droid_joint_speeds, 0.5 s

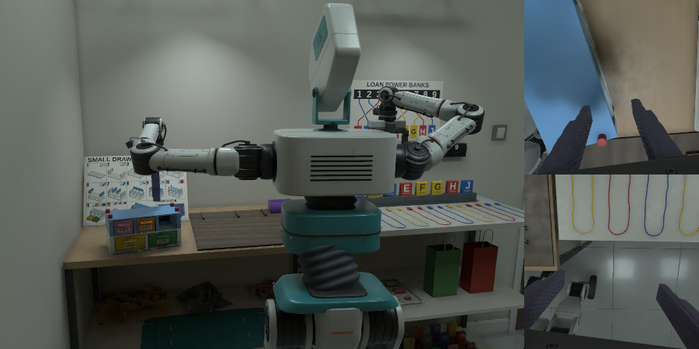R joints 129 57 -106 101 -66 103 -136, 420 -300 1138, 0 0 -100, 0 -100 0, 128. L joints 83 76 -67 77 -95 105 101, 435 555 1022, 0 0 -100, 98 19 0, 56. Torso joints 387. Base. Camera -1219 321 1416, 98 -9 -19, -9 -100 1

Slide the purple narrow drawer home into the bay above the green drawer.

[0.00, 0.00, 0.00, -0.01, 0.00, 0.01, 0.00, 0.00, 0.08, -0.49, -0.14, -0.68, -0.14, -0.14, 1.00, 0.56, -0.003, 0.000, 0.000, 0.000]
